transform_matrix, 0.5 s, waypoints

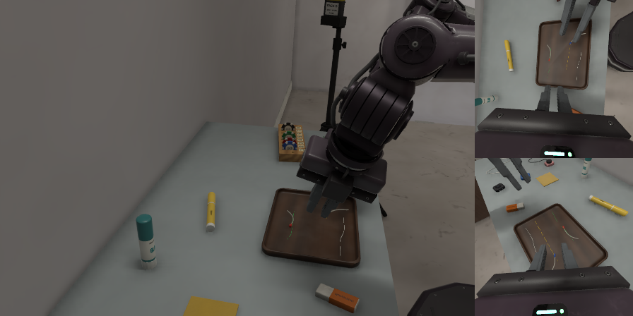R 559 259 59, 36 62 -70, 87 -50 0, 30. L 578 404 116, 24 -34 -91, -96 2 -26, 13. Camera 591 947 462, 19 -87 -44, -98 -22 0
right matrix: 0.349 0.866 0.359 0.559 0.608 -0.501 0.616 0.259 0.713 0.004 -0.701 0.059; gripper: 0.030
left matrix: -0.109 -0.964 0.242 0.578 -0.939 0.020 -0.344 0.404 0.326 -0.265 -0.907 0.116; gripper: 0.013

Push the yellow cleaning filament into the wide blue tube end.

right matrix: 0.365 0.847 0.385 0.557 0.591 -0.531 0.607 0.258 0.719 0.006 -0.695 0.053
left matrix: -0.110 -0.965 0.240 0.579 -0.939 0.021 -0.344 0.404 0.327 -0.263 -0.908 0.116
